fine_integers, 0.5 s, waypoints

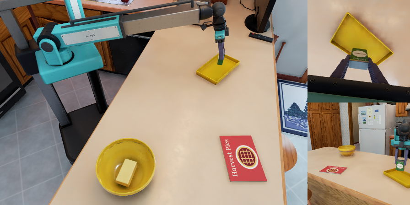R 456 857 124, 18 21 -96, -76 65 0, 57. Camera 1219 36 877, -60 29 -74, 45 89 -2
45555,85696,12389,-12070,26180,1649,5716

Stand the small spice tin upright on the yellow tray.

45254,86135,10072,-12182,26123,1679,5463
